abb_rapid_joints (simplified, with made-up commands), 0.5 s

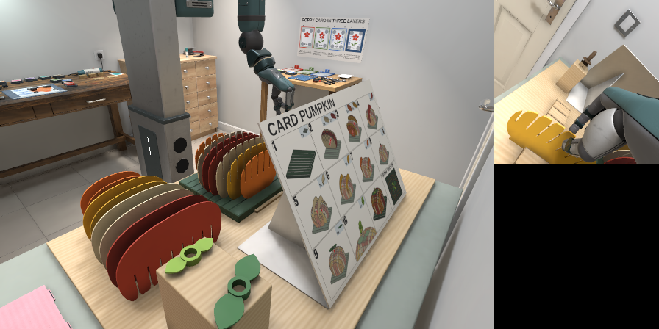R joints 93 66 113 -41 0, 47 -497 976, 0 -8 -100, -6 -100 8, 3, tips 15 34 124, 16 59 126, 6 44 74. Torso joints 941. Base. Camera -648 -985 1246, 65 59 -47, 68 -73 1
MoveAbsJ [93.2,65.9,113.2,-40.5,0.1], v10, fine, tool0;
g_MoveTo 2.9;
Set_thumb [14.6,33.7,124.5];
Set_index [15.8,59.4,125.7];
Set_middle [6.4,43.8,73.9];
Set_torso [940.8];
Set_base [0.0,0.0,0.0];

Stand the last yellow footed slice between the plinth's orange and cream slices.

MoveAbsJ [93.1,65.8,113.3,-40.5,0.1], v10, fine, tool0;
g_MoveTo 0.0;
Set_thumb [15.7,42.6,124.6];
Set_index [16.7,51.6,126.0];
Set_middle [6.4,43.7,73.1];
Set_base [0.2,0.0,0.0];
